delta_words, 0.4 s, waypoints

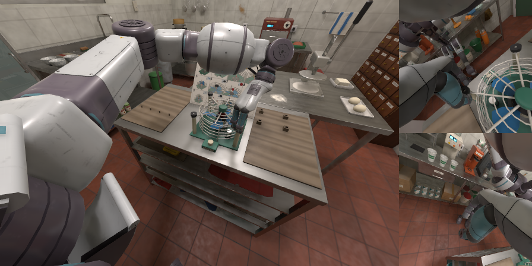R 638 212 -64, 0 100 0, -76 0 -64, 36, tips 21 30 153, 30 86 155, 6 86 155. L 163 351 407, 1 100 0, 59 0 81, 28, tips 22 -34 153, 30 -82 155, 5 -83 155. Base. Head 45 45. Camera 497, 0 70 71, 100 0 0

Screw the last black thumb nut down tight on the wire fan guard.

R right 0 open 1t499500500i500500500m500500500 L left 1 up 1 near 3 ccw 36 open 6t500503500i500497500m501498500 B500500500 E499500
